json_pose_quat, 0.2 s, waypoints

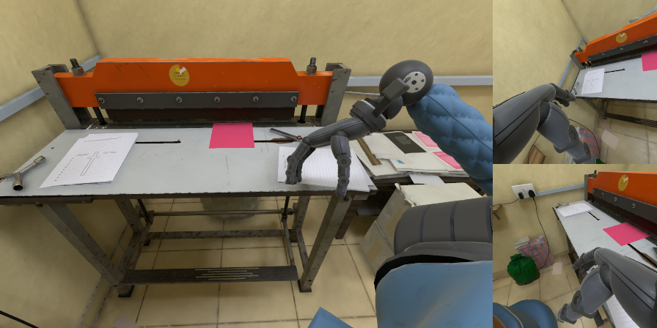R 336 -368 839, -26 56 -79, 96 14 -22, 78, tips 17 -1 124, 28 94 125, 6 94 125, -17 94 121. L 465 -13 1073, 0 0 -100, -100 0 0, 96, tips 17 13 122, 29 -106 123, 6 -107 125, -18 -107 121. Camera 229 -64 1126, 53 -56 -63, -72 -69 0
{"right": {"position": [0.336, -0.368, 0.839], "rotation": [0.304, -0.643, -0.692, -0.122], "gripper": 0.078, "thumb": [0.017, -0.001, 0.124], "index": [0.028, 0.094, 0.125], "middle": [0.006, 0.094, 0.125], "ring": [-0.017, 0.094, 0.121]}, "left": {"position": [0.465, -0.013, 1.073], "rotation": [0.001, 0.707, -0.707, -0.002], "gripper": 0.096, "thumb": [0.017, 0.013, 0.122], "index": [0.029, -0.106, 0.123], "middle": [0.006, -0.107, 0.125], "ring": [-0.018, -0.107, 0.121]}}

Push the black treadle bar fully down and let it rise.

{"right": {"position": [0.286, -0.364, 0.826], "rotation": [0.356, -0.605, -0.697, -0.148], "gripper": 0.081, "thumb": [0.017, -0.002, 0.124], "index": [0.028, 0.096, 0.125], "middle": [0.006, 0.096, 0.125], "ring": [-0.017, 0.096, 0.121]}, "left": {"position": [0.464, -0.013, 1.073], "rotation": [0.000, 0.707, -0.707, -0.001]}}
